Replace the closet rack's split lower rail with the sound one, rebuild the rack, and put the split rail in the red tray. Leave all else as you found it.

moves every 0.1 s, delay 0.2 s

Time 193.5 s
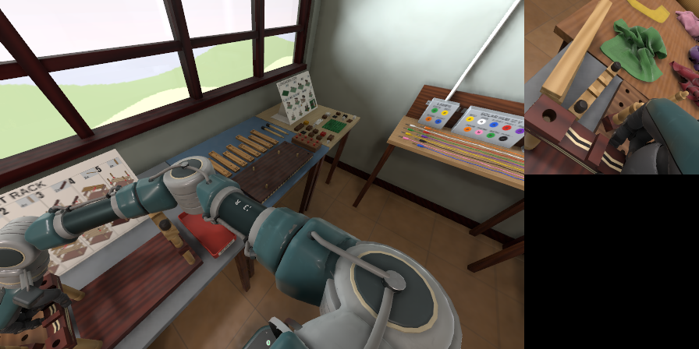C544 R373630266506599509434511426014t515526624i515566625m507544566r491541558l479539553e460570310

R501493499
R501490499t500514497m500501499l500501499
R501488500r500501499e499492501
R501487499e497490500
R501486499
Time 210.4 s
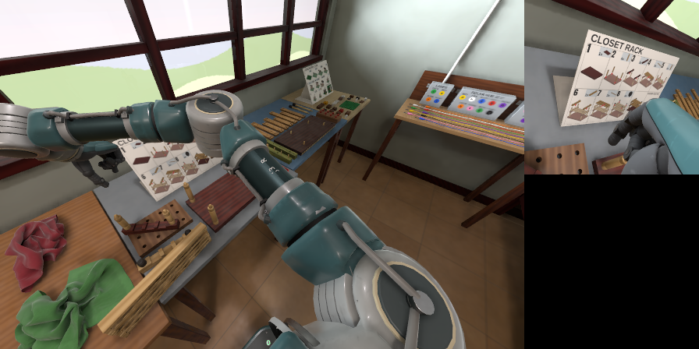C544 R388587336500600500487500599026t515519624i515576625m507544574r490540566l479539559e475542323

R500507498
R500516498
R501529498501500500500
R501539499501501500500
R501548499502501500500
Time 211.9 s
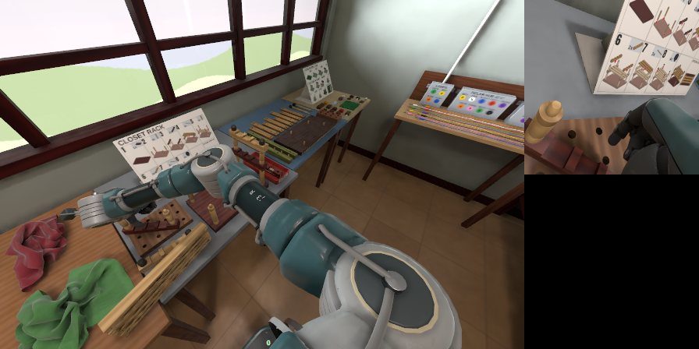C544 R387643336499600502488498599026t515519624i515576625m507544574r490540566l479539559e471570320

hold
hold
hold
R500504498
R500511498500499500500
R500518498
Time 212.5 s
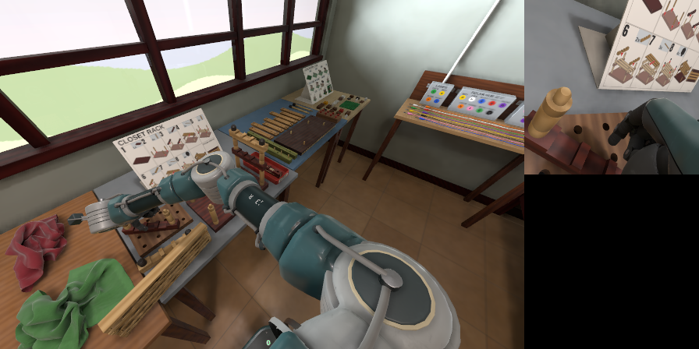C544 R387647336499600502488498599026t515519624i515576625m507544574r490540566l479539559e471574319

R500520498e496510493
R501518498e497507494
R501512499
R500506499500499501500
hold
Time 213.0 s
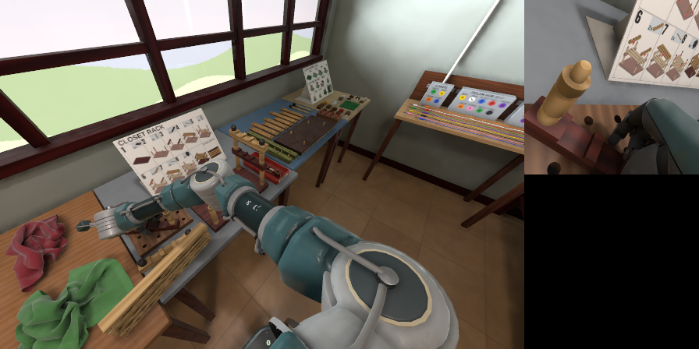C544 R387656336499600502487498599026t515519624i515576625m507544574r490540566l479539559e470578317

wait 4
R501500499
hold
hold
hold
Rt500504500i500495500
hold
Rt500504500i500495500
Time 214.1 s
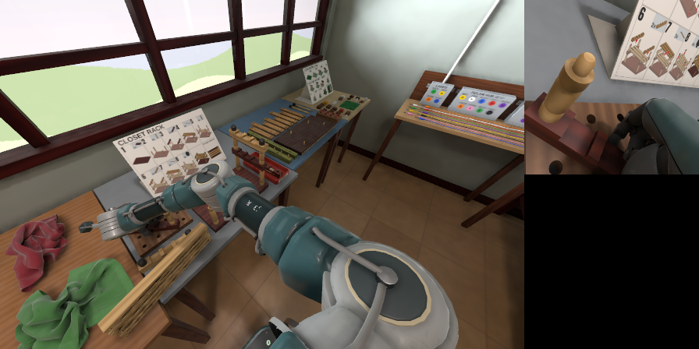C544 R387657336498600501486498599026t515519624i515575625m507544574r490540566l479539559e470579317

Rt500503500i500495500
Rt500503500i500495500
R500499499t500503500i500501500
Rt500503500i500502500
Rt500501500
Rt500504499i500493499r500500499
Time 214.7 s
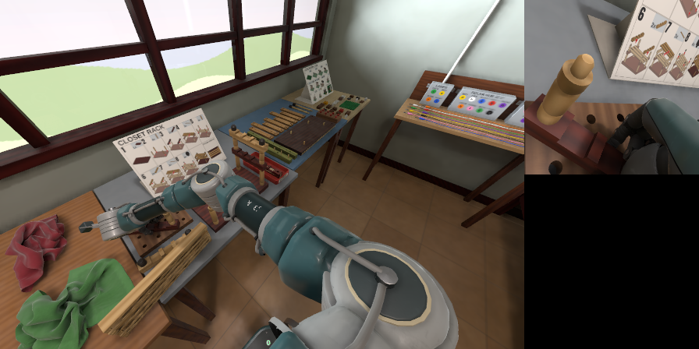C544 R387657336498600501486498599017t515525624i515569625m507544574r490540566l479539559e470579317

Rt501509498i501487497m500500497r500500497l500500498
Rt501513497i502484496l501500497
Rm500500497r500500497
Rt501513497m500500497r500500497l501501498
Rm500500497r500500497l500500498
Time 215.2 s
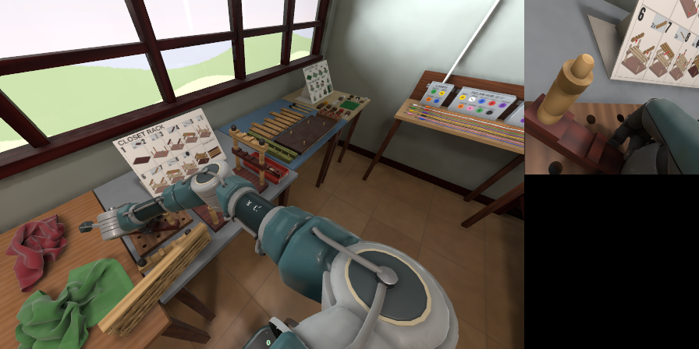C544 R387657336498600501486498599014t515526624i515566625m507544571r490540563l479539557e470579317

Rm500500497r500500497l500500498
Rm500500497r500500497l500500498
hold
Rm500500497r500501498l500501498
hold
R501499499
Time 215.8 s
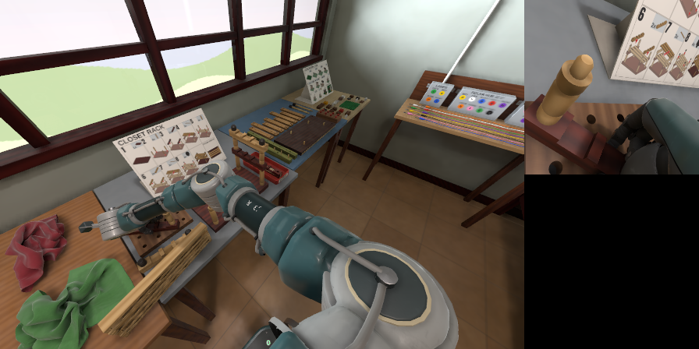C544 R387657336498600501486499599014t515526624i515566625m507544567r490540559l479540554e470579317

R501495499m500501498r499501499l500501498
R501488499
R503477500500502500500
R507466501500505500500t501514496r500501499
R514457504500510499500
R522453507500515499500e511475514
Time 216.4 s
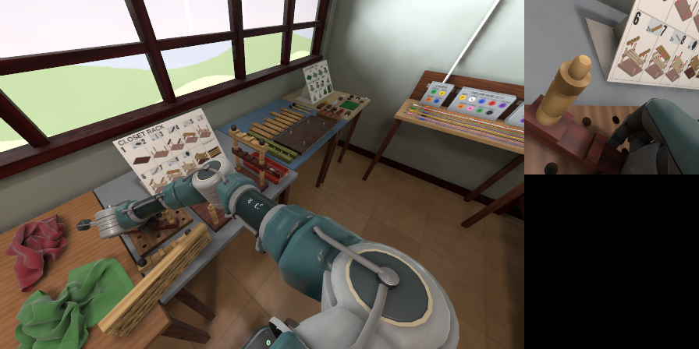C544 R388653336499600501487499599014t515526624i515566625m507545563r490542557l478542551e471577318

R527454509500519499500e511475513
R530459511500521499500e513479512
R532464511500521499500e513484511
R533467511500521499500e515485511
R534469512500521500500
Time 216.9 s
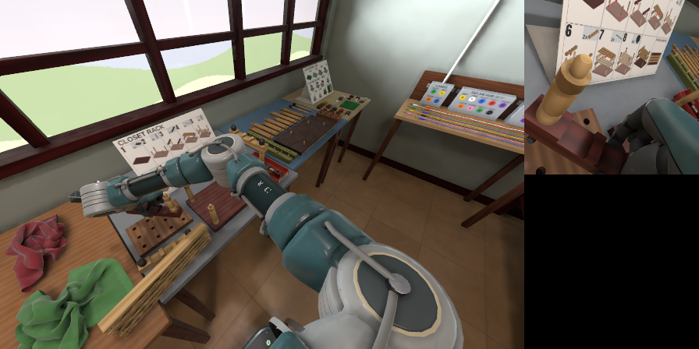C544 R398632340499600502513499599014t515527624i515566625m507545563r490542556l478542551e477565325

R535470512500521499500
R537475514500520499500e520484511
R540483515500520499500
R542495517500518499500
R540508516499516499500
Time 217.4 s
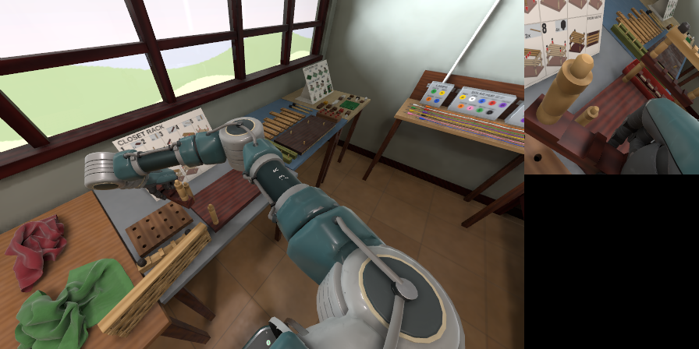C544 R416617347499600502547499588014t515527624i515566625m507545563r490542556l478542551e486558331

R531516513499511500500
R518518507500506500500
R507513502
R501507499500501499500e495484499
Re495481498
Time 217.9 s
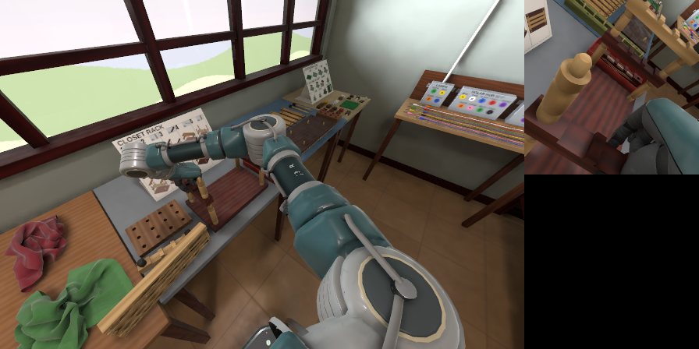C544 R432620354499600501566500575014t515527624i515566625m507545563r490542556l478542551e498560336

hold
hold
hold
R500499499501500500500
R500500499
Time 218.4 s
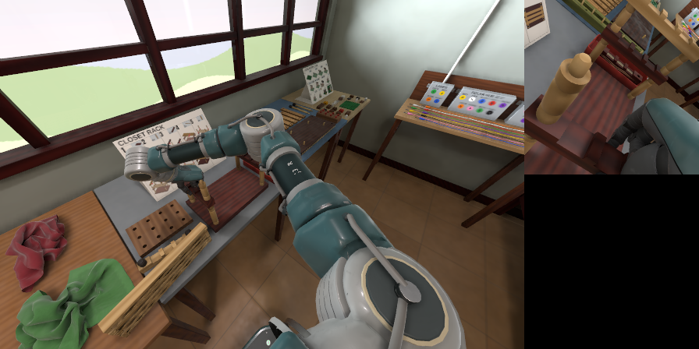C544 R433623355500600501567499574014t515527624i515566625m507545563r490542556l478542551e497557336

R500502498502499501500
R501502499
R501502499
R501502499501500501500
R500503499
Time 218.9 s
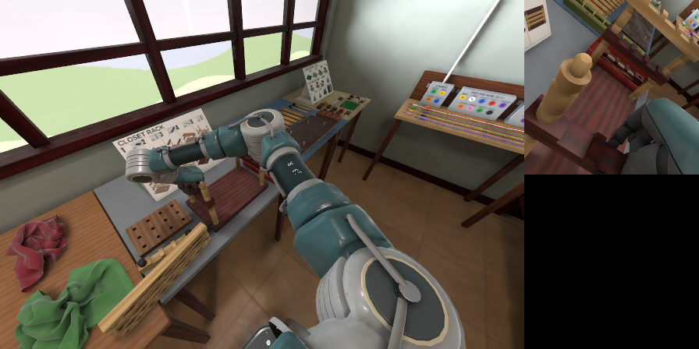C544 R433624355499600503566498575014t515527624i515566625m507545563r490542556l478542551e497557336

R500503499
R500502499
R500502498
R500501498
R500501498
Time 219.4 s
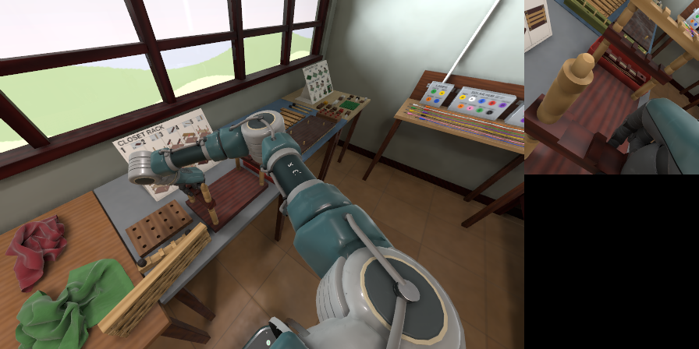C544 R433625355498600503566499575014t515527624i515566625m507545563r490542556l478542551e497558336

R500501498
R500502498
R500503499
R500504499
R500504499
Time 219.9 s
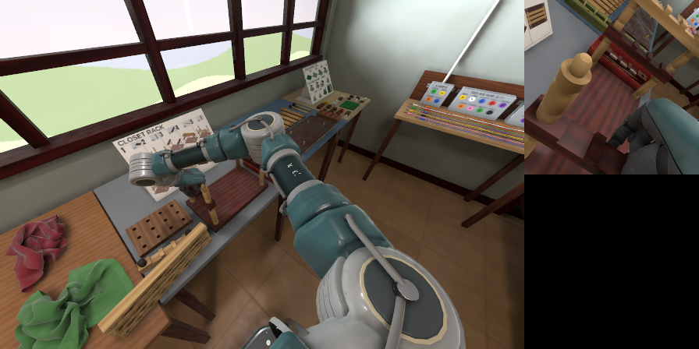C544 R433627355498600503566498575014t515527624i515566625m507545563r490542556l478542551e497559336

R500503498
R500502498
R500502498
hold
hold
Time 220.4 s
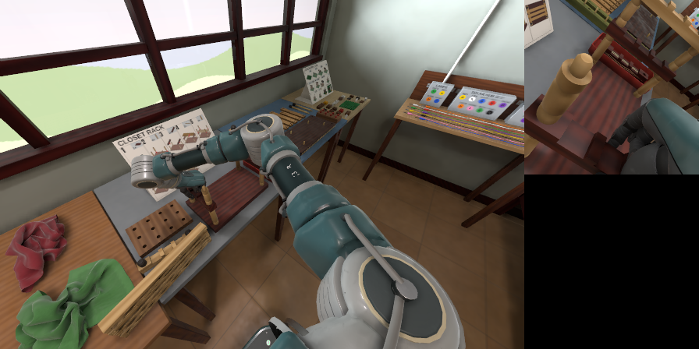C544 R433629355498600503566499575014t515527624i515566625m507545563r490542556l478542551e497560336

Rt501510498i501490498
R501500499t500503499i500497499
Rt500499500i500501500
Rt500499500
Rt500498500i500502500
Rt500498500i500502500
Rt500494500i500506500m500500502r500499501l500499501
R500499499m500499506r500497503
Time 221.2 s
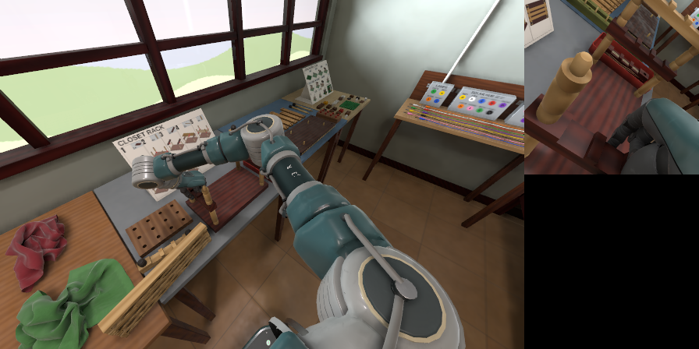C544 R433629355498600503566499575017t515525624i515568625m507545563r490542556l478542551e497560336

Rr500499506l500499504
Rm499500506r500499505l500499504
Ri500501500m499500506l501499506
Rr500500502l500500503
R500499499r500500502l500500503
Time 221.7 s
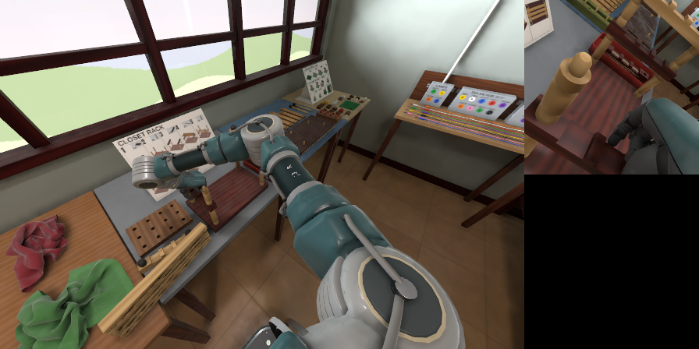C544 R433629355498600503566498575025t515519624i515574625m507544569r490540561l478540554e497560336

R501498499m500500501r500500502l500500502
Rr500500502
R501495499r500500502
R500490499
R499482498500499500500l501499501
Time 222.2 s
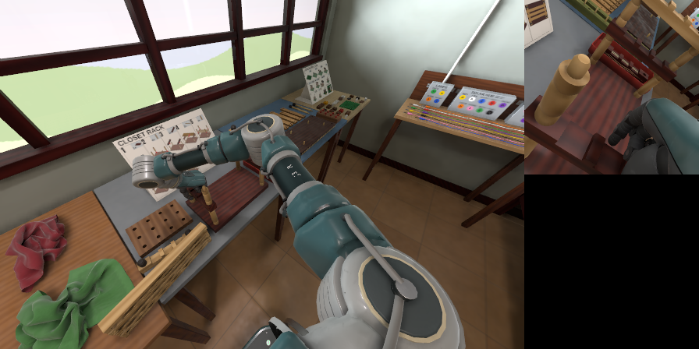C544 R433629356498600503566498575026t515519624i515575625m506543574r490540564l478540559e497560336

R497475496500497500500
R493468491501491500500e501480500
R489465486501485499500e500476499
R488467480501481499500
R488472476500479499500
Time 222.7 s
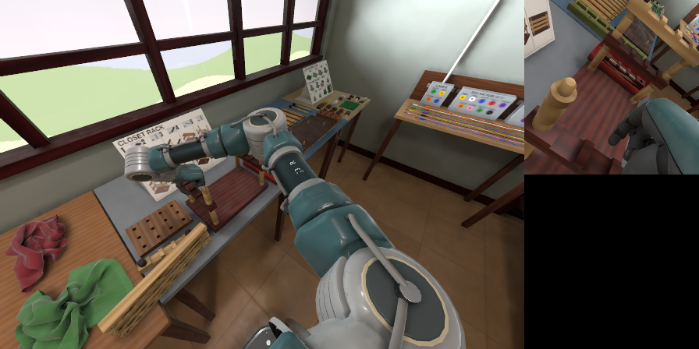C544 R432620354498600504562498578026t515519624i515575625m506543574r490540566l479539560e498555336

R490478474500479500500
R491483472500479500500
R493489470501480500500
R493492469501479499500
R495496469500479499500e501493499
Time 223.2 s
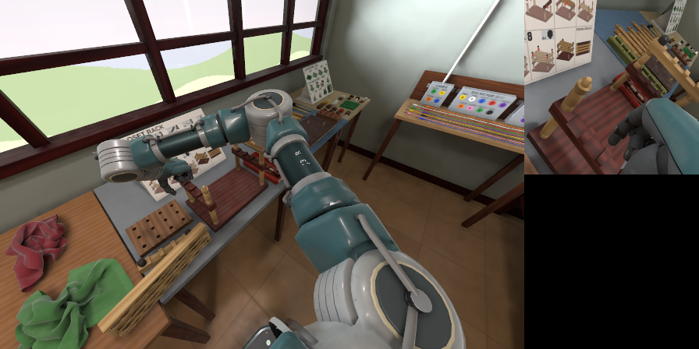C544 R427606343498600504531497595026t515519624i515575625m506543574r490540566l479539560e500546336

R495498470500479500500
R496500470500480500500
R497501470501480500500
R497503470501480500500
R497505470500479500500
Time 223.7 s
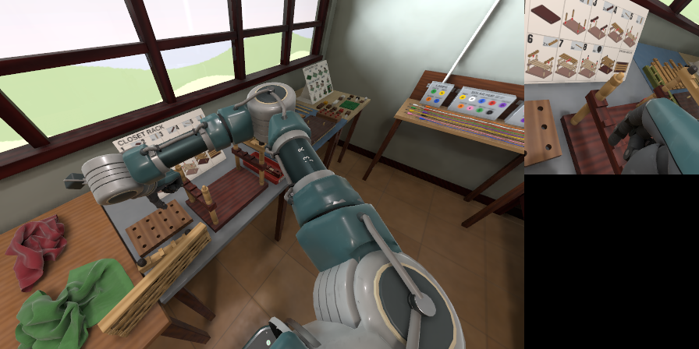C544 R424604329498600504496496600026t515519624i515575625m506543574r490540566l479539560e500543336

R497507471500479500500e501500500
R497508471501479500500
R497510471501480500500
R498514471500480500500
R498517473500480500500
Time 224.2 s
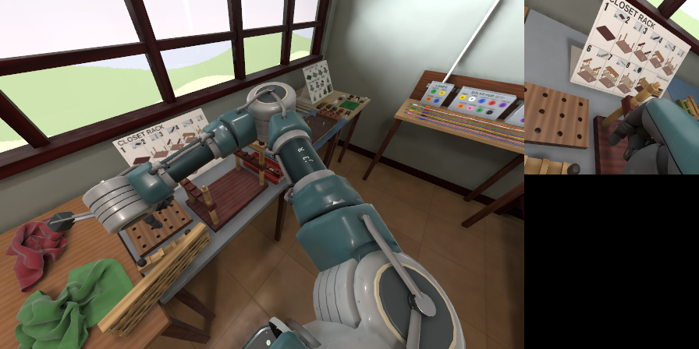C544 R422607315497600505460494592026t515519624i515575625m506543574r490540566l479539560e500543336

R498519474501479500500e499509501
R498523474501479500500e497510500
R498527474500480500500e499514502
R499530477500482501500e497517500
R500530481500484501500
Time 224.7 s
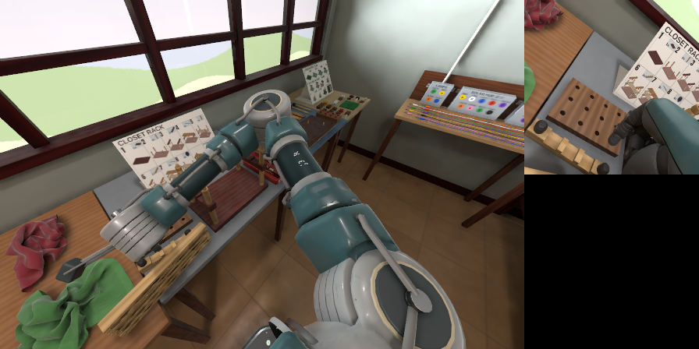C544 R421615303496600505433493574026t515519624i515575625m506543574r490540566l479539560e499547336

R500526487500489500500
R500520492500494500500
R499511496
hold
hold
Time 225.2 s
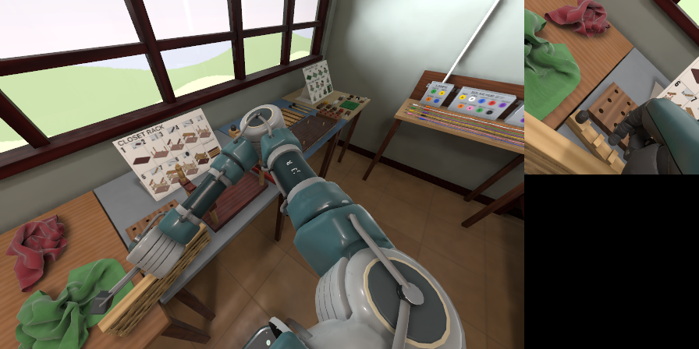C544 R420630294495600504416493553026t515519624i515575625m506543574r490540566l479539560e497556336

hold
R500504499
R500510499
R500516499500501500500
R500518499
R501516499e498508499
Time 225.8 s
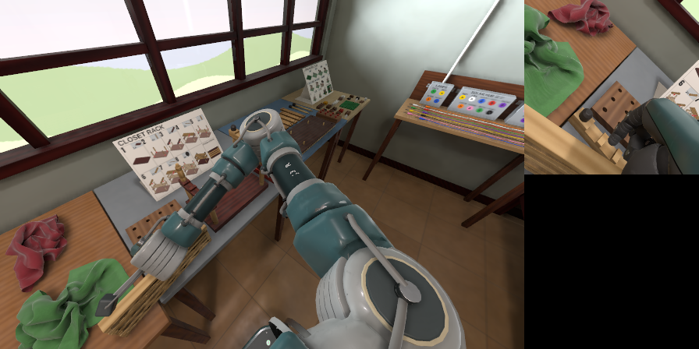C544 R420633294494600504415493553026t515519624i515575625m506543574r490540566l479539560e497558336

R500511499
R500505499
R500502499
hold
hold
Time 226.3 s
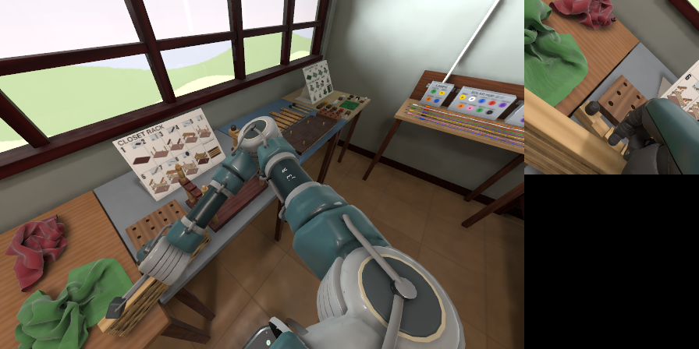C544 R420640294494600504416493554026t515519624i515575625m506543574r490540566l479539560e496562336

hold
Rt500504500i500496500
hold
Rt500504500i500496500
Rt500503500i500496500
Rt500503500i500496500
Rt500503500i500496500
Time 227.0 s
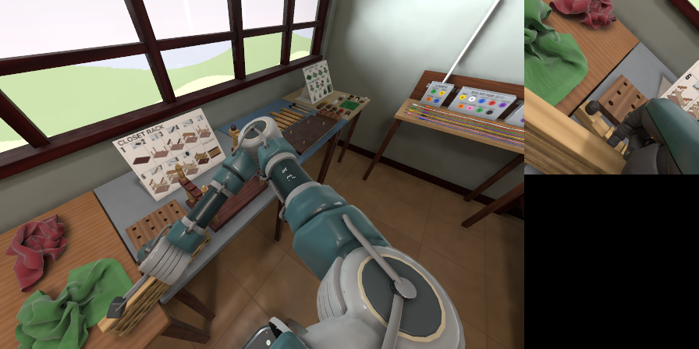C544 R420640294494600504416493554021t515522624i515572625m506543574r490540566l479539560e496562336

Rt500503500i500495500
Rt500503500i500495500
Rt500501500i500498500
Rt501506499i501494498m500500499r500500499l500501498
Rt501512497i502489496m500500497r500500497l501500497
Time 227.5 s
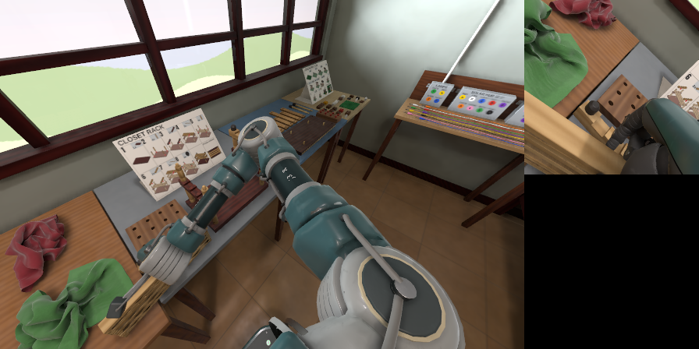C544 R420640294494600504416493554015t515525624i515567626m506543574r490540566l479539560e496562336

Rt501514496i502487496l501500497
R500500498t501514497m500500497r500500497l501500497
Rm500500497r500500497
R501499498i501487497m500500497r500500497l500500498
Rm500500497r500500497l500500498
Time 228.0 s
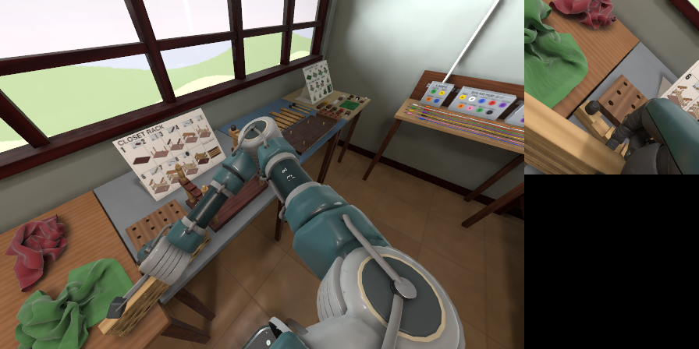C544 R420640294494600504416493554014t515526624i516566625m506544570r490540562l479539556e496562336

hold
Rm500500497r500501497l500501498
hold
Rm500500497l500501498
R500496498
R500490498m500501498r499501499l500501499
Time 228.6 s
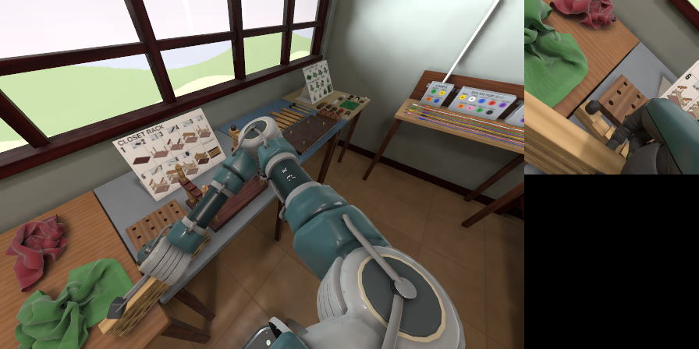C544 R421640294494600504416493553014t515526624i515566625m506544566r491540558l479540553e496562336

R497481501
R493471505
R488463511r500502499l500501499e506472502
R483457517e507468501
R481455523e509468500
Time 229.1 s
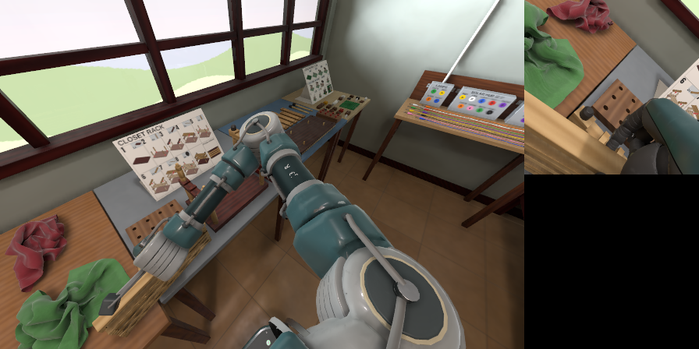C544 R420633295494600504416493554014t515526624i515566625m506545563r490541557l478541551e497558336

R482455528e514470501
R488458533
R494461538
R501468542
R509475546501501501500
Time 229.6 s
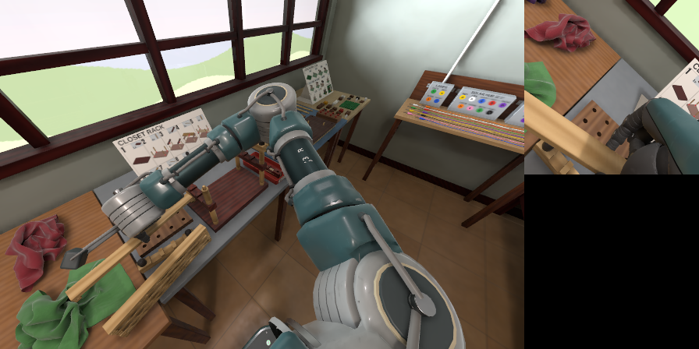C544 R412611307494600504416493554014t515526624i515566625m506545563r490543556l478542551e503543337

R516484548501502502500e537497504
R522490549502503503500e542501504
R526496547503504504500e543506503
R529500546504505505500e542510501
R530503545505505505500e541511499
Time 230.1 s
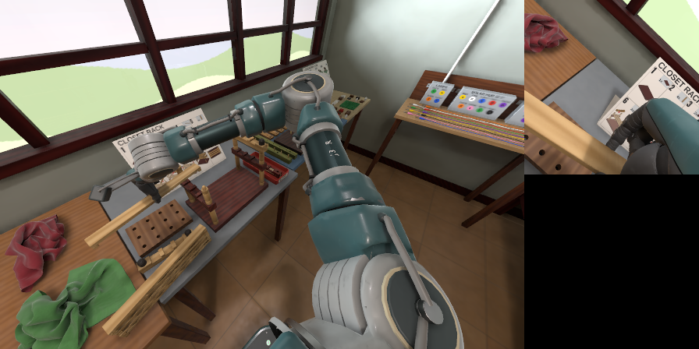C544 R417600331492600505417491555014t515526624i515566625m506545563r490543556l478542551e520539338

R530503544505505505500
R527504541504505505500
R523506536503504504500
R517513531503503503500
R511522529503503503500
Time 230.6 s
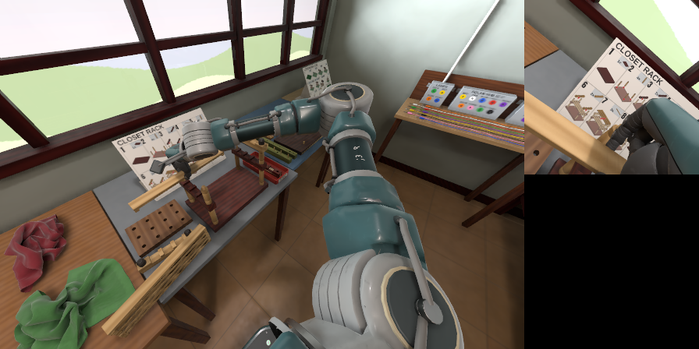C544 R431601355484598513424480561014t515526624i515566625m506545563r490543556l478542551e540544338

R507529528502502502500e502513501
R506529527e500510501
R509521528501501501500e502506500
R515511531
R519503532
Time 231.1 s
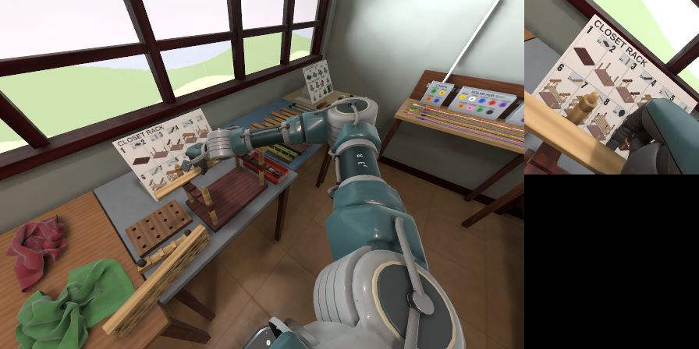C544 R436611369481597517427475563014t515526624i515566625m506545563r490543556l478542551e544551337

R521502531
R517505524
R512508516
R506508507
R502504502
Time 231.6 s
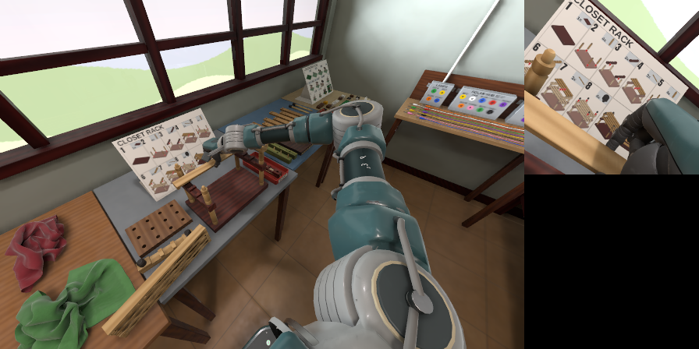C544 R445616386481597517427474564014t515526624i515566625m506545563r490543556l478542551e548552336

hold
hold
hold
hold
hold
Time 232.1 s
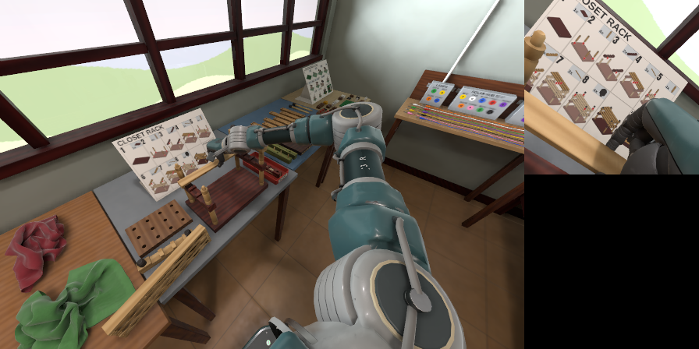C544 R447619389481597517427474564014t515526624i515566625m506545563r490543556l478542551e548553336

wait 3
R498499498501499499500
R496501499502499497500
R496502499502499496500
R498504499501499497500
R499505498
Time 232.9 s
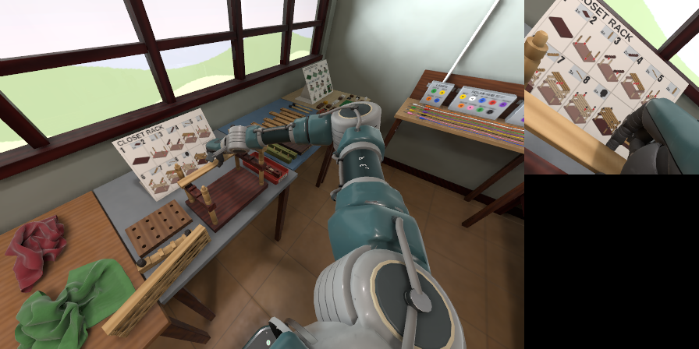C544 R446619389482597518426474563014t515526624i515566625m506545563r490543556l478542551e547553337

R501505498
R501503499
R502501500
R502501500
R502502500499500501500
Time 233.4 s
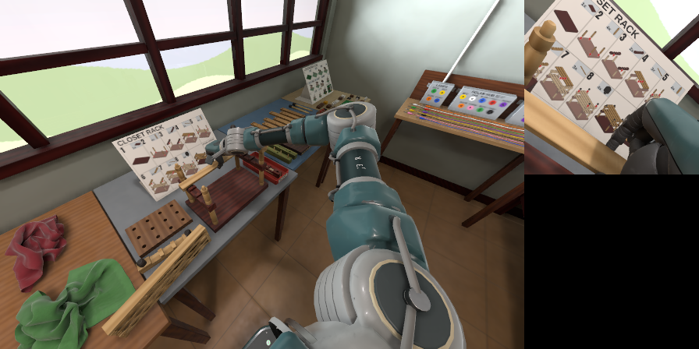C544 R446621389485597519425476562014t515526624i515566625m506545563r490543556l478542551e546553337

R502503500498500502500
R502504499498500502500e499497500
R502503497498500501500e500499500
R501501496e500500500
R502501495498500499500e500500500
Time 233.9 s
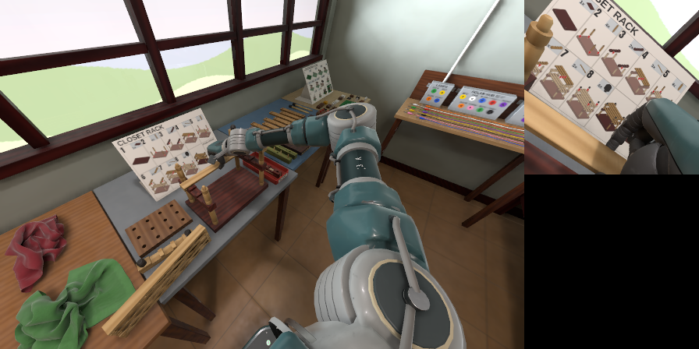C544 R447623390483597517426476562014t515526624i515566625m506545563r490543556l478542551e546553337

R500501496497500497500e495496501
R499502498494500494500e486490503
R497502500493500491500
R497502501492500490500e480495504
R497502499494500492500
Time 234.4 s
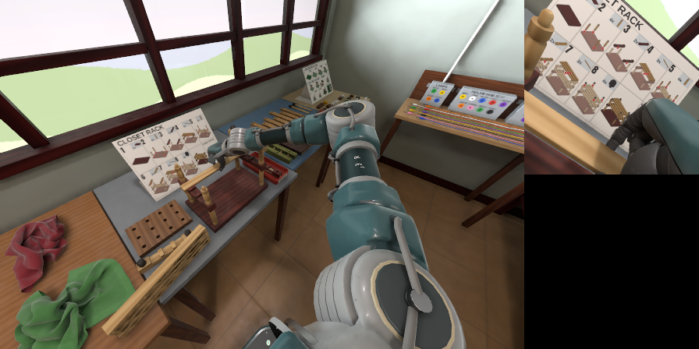C544 R447624389486598512425482563014t515527624i515566625m506545563r490543556l478542551e544551337

Rt500514496
hold
hold
hold
Rt500507499i501494499
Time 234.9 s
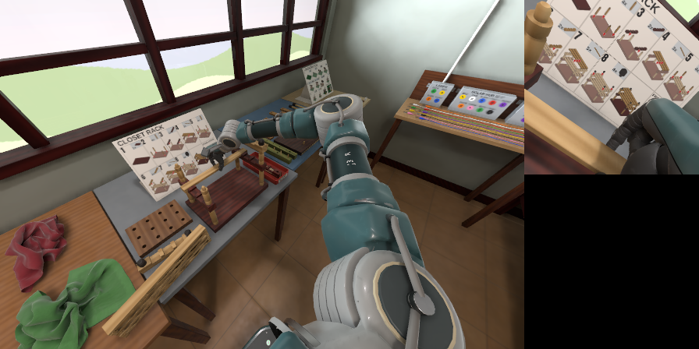C544 R447625389497600504424495565014t515527624i515566625m506545563r490543556l478542551e538550339

Rt500500501i500499500
Rt500499500i500501500
Rt500499500i500502500
Rt500498499
Rt500497500i500502500
Rt500494500i500506500m500499504r500499504l500498503
Rm500498507
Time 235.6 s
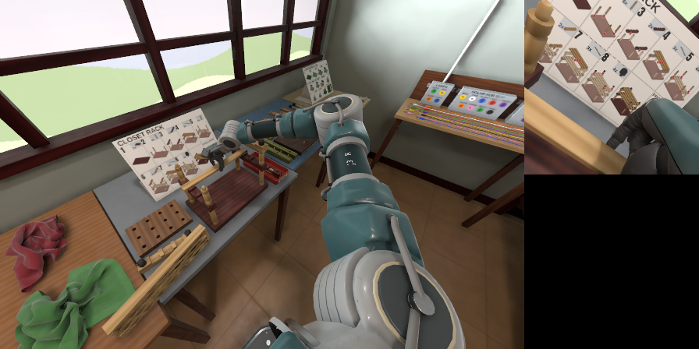C544 R447625389497600504424495565017t515524624i515569626m506545563r490543556l478542551e538550339

Rm500498507r500498507l501498506
Rm500500506l501500504
Rm500501505r500501503l501500502
Rr500500502l500500502
Rr500500502
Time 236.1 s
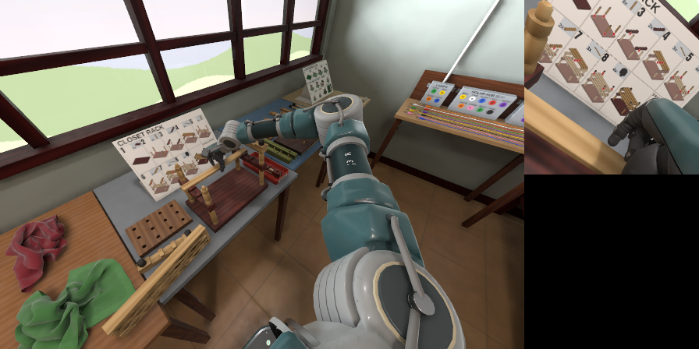C544 R447625389497600504424495565025t515519624i515575626m506543570r490541563l479540556e538550339

Rr500499502
Rl500500501
R500498499
R500496499
R500493498l501500501
R499487497
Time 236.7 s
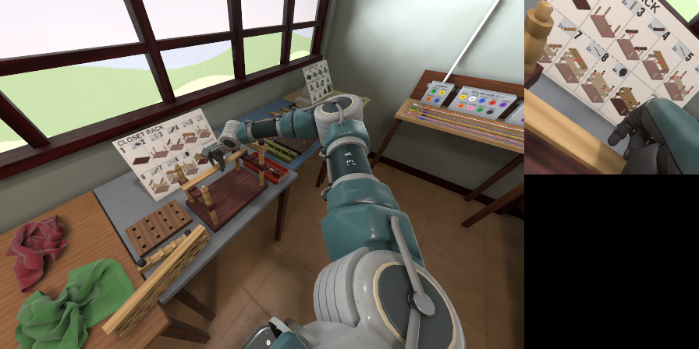C544 R447625389497600504424495565026t515518624i515575626m506543574r490541565l478540559e538550339

R498480495
R495474489l500499500
R490471478
R485469468
R481468460
